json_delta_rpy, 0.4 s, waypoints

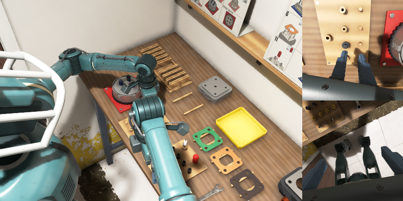R 349 -49 288, 0 0 -100, 0 -100 0, 110. L 454 297 92, 0 0 -100, 4 100 0, 22. Base. Camera 214 -482 1047, 21 63 -75, 95 -32 0

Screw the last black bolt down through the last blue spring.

{"right": {"position": {"x": 0.0, "y": 0.3, "z": 0.6}}, "left": {"position": {"x": 2.5, "y": -19.8, "z": -34.0}, "rotation": {"roll": 0.2, "pitch": 0.0, "yaw": 15.2}}, "base": {"forward": -0.7, "left": -0.1, "turn_left": 0.0}}
